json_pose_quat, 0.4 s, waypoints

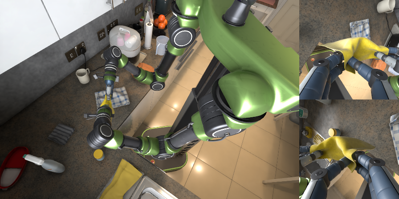R 456 -94 1187, 19 48 -86, -5 -87 -50, 0, tips 0 -3 145, 12 3 146, -12 4 147. L 471 6 1189, 5 -51 -86, -19 -85 49, 0, tips 0 4 145, 12 -4 147, -12 -2 147. Base. Camera 370 386 1903, -16 -52 -84, -98 17 9
{"right": {"position": [0.456, -0.094, 1.187], "rotation": [0.255, -0.962, 0.049, -0.085], "gripper": 0.000, "thumb": [0.000, -0.003, 0.145], "index": [0.012, 0.003, 0.146], "middle": [-0.012, 0.004, 0.147]}, "left": {"position": [0.471, 0.006, 1.189], "rotation": [0.261, 0.960, -0.083, 0.050], "gripper": 0.000, "thumb": [0.000, 0.004, 0.145], "index": [0.012, -0.004, 0.147], "middle": [-0.012, -0.002, 0.147]}, "base": [0.000, 0.000, 0.000]}

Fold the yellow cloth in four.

{"right": {"position": [0.459, -0.093, 1.186], "rotation": [0.254, -0.962, 0.049, -0.084], "thumb": [0.000, 0.024, 0.127], "index": [0.012, -0.020, 0.133], "middle": [-0.012, -0.021, 0.133]}, "left": {"position": [0.474, 0.007, 1.187], "rotation": [0.262, 0.960, -0.083, 0.049], "thumb": [0.000, -0.024, 0.126], "index": [0.012, 0.020, 0.133], "middle": [-0.012, 0.023, 0.133]}, "base": [0.001, 0.000, 0.000]}
